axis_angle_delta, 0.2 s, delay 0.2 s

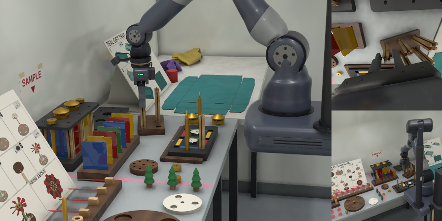R 521 -49 108, 0 0 -100, 26 -96 -1, 33. Base. Camera 36 1616 620, 23 -93 -30, -97 -23 -3

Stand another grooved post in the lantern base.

position: 0.1 0.0 0.0; gripper: 0.0
base: 0.0 0.0 0.0
